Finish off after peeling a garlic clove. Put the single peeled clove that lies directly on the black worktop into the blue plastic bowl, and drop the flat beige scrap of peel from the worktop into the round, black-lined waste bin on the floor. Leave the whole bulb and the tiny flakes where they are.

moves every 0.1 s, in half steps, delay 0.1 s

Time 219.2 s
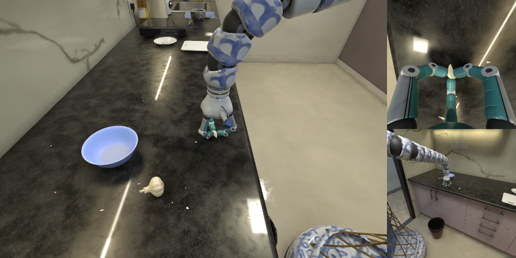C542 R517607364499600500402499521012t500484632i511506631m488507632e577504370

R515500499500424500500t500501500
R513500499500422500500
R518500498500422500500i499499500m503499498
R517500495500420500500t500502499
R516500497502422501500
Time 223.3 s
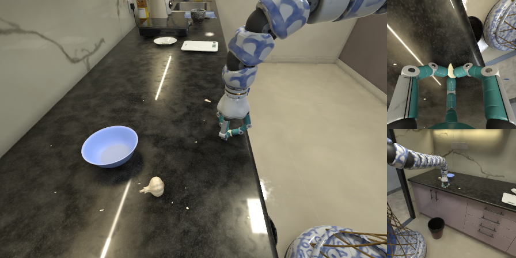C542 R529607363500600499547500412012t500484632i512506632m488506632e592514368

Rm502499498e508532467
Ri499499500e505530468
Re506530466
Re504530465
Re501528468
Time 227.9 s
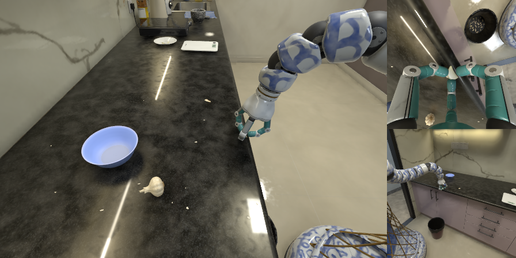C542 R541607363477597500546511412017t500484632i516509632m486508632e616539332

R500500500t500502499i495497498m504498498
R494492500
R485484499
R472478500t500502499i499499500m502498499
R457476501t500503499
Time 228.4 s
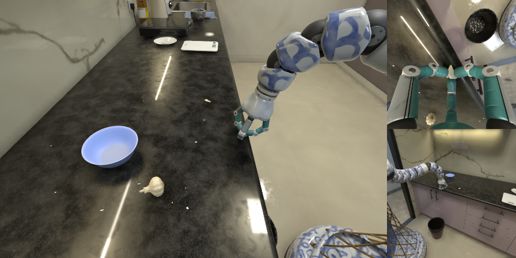C542 R539606363477597501546511412013t500485631i512507631m487507631e615537333

R441470499499502502500m502497499
R427464495497506503500t500503499i498498499m503497499
R415448488495516509500t500503499i496497498
R403436479491524514500
R396426475489532517500t500504498m504497498
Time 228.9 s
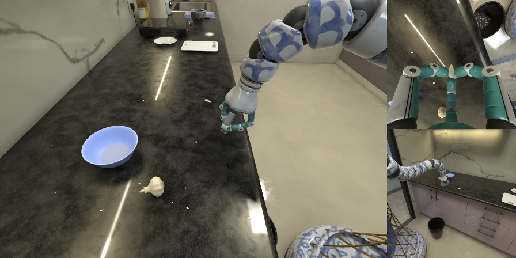C542 R524598362474597500539511408012t500486632i512507632m488506632e605531340

R391418471486534520500
R390416468486536520500i495497497
R392416469486536520500
R392414469486534520500
R394414469486532520500
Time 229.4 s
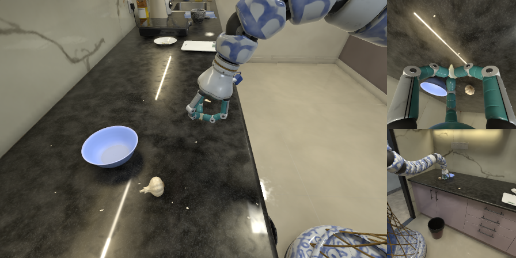C542 R501581356462593500514506401012t500486632i512507632m488506632e593519347

R397414468487530519500
R396410470484530520500
R397410468481530523500
R396406470478532526500i496496497
R398408471476530525500
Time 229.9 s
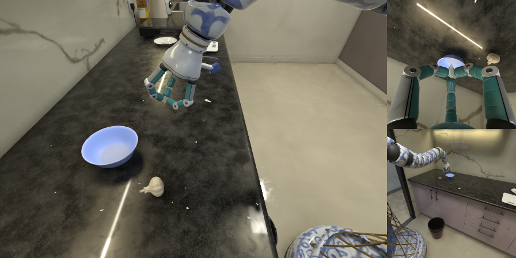C542 R478564350450587500492495400012t500486632i512507632m488506632e580505352

R398406469474530524500
R398404471476530525500
R398406469476528525500
R404406471478526524500
R414418473479524522500
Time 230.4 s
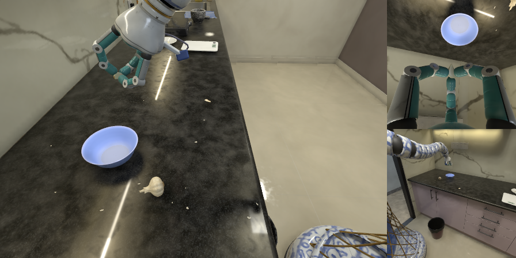C542 R457545344437577498474476406012t500486632i512507632m488506632e568488353

R428428476482520519500
R439438480486516516500
R461458485490512509500
hold
R494488493497504503500
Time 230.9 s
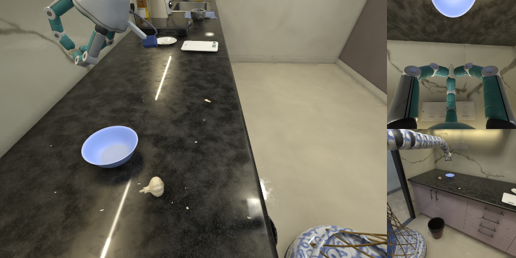C542 R445534341430571499466465413012t500486632i512507632m488506632e560474349

hold
hold
R502496501
R503498499
R503504499
R503514499i496495496m503497498e498516499
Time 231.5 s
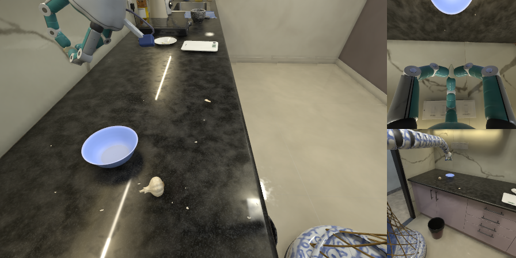C542 R444534341429571499466464413012t500486632i512507632m488506632e560474348

R503526499e500528500
R503538499e500544500
R502550501t500503498i497496497m502498499e500554500
R502560501t500503499i498497498e498560499
R503568499t500503498e498562499
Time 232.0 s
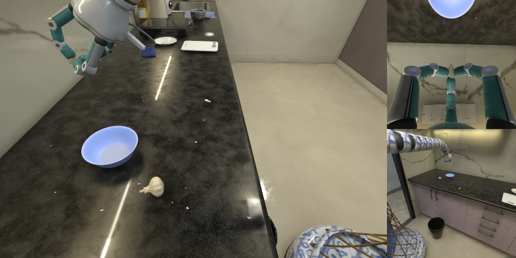C542 R444541341429571499466464413012t500486632i512506632m488506632e560483348

R503568499m502499499e498560499
R503562497e498558499
R504560500e500558500
R504552500e500552500
R504544500e499546502
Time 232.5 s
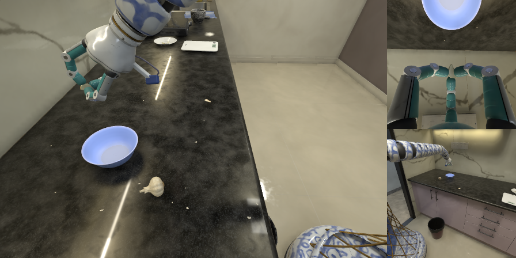C542 R444555341429570499466464413012t500486632i512507632m488506632e560496348

R503546499e498546499
R503546499e498548499
R503548499e498548499
R503546499e500546500
R503548499e500548500
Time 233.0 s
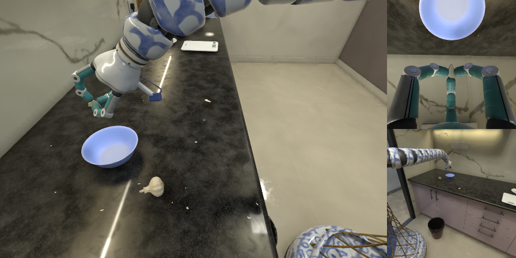C542 R444564341429571499466464413012t500486632i512507632m488506632e560504348

R503552499e500552500
R503554499e500556500
R503556499e500558500
R503556499e500558500
R503554499e500558500
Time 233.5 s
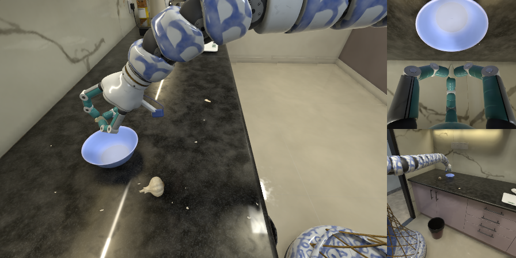C542 R444577341429571499466464413012t500486632i512507632m488506632e560517348

R503550499e499556502
R503540499e502552501
R502528501e499534502
hold
R502504501
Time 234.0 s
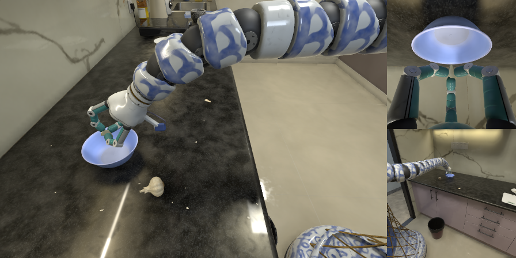C542 R444586341429571499466464413012t500486632i512507632m488506632e560527348

hold
hold
R503514499
R501528498
R499540497
R500540496503498499500t500503499i498498498
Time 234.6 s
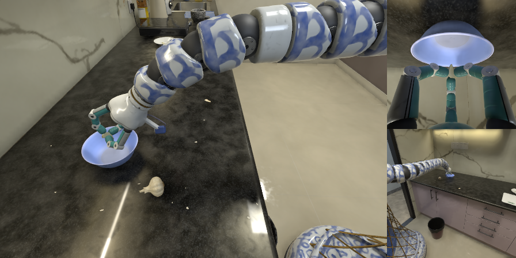C542 R444589341429570498466464413012t500486632i512507632m488506632e559527347

R501530496t500501500i499499500m501500500
R501514496502500501500t500499500i501501500m499501500
R503502499t500496500i503502500m497502500
Rt500494500i505503500m495502500
R504498501t500492500i509505500m492505500
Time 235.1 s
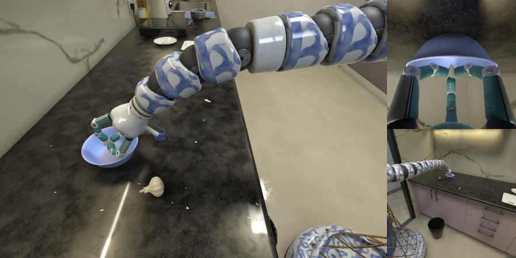C542 R444593340429571499467465413016t500483633i514508633m486507632e559529345

Rt500494500i507504500
R503500499i504503500
Ri501501500
hold
hold
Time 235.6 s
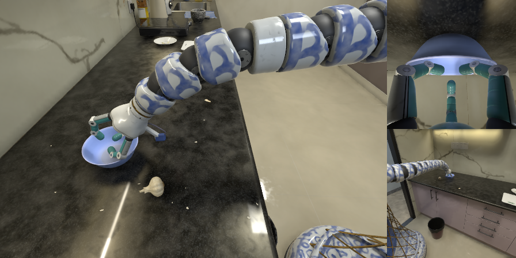C542 R443594340429571499467465413032t500476633i521512633m479512632e559529345

hold
R507484498
R511472500
R515460501
R522454504e515456535
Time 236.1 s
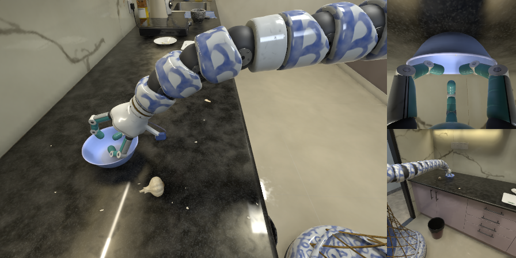C542 R444591340429571499466465413032t500476633i521512633m479512632e560527347

R528448510499500497500e515442540
R535446519500500496500
R553456541499502487500
R574476566499504478500
R587484588500506472500
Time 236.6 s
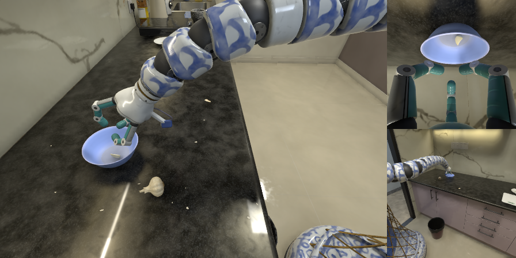C542 R451583344432573500464466413032t500476633i521512633m479512632e564513356

R594494597501508468500
R597498600502508467500
R598500598501508468500
R598506598501508468500
R596508597500506470500
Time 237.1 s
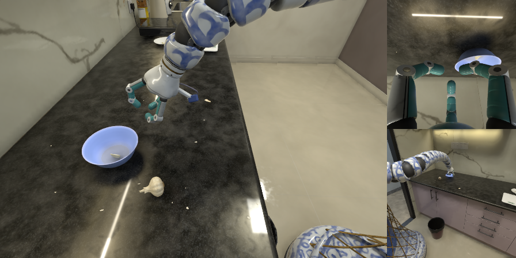C542 R471582364447585504453475415032t500476633i521512633m479512632e572503371

R596510597498506470500
R595512601497508467500
R596516599495508466500
R594518599494508466500
R594520599494508466500
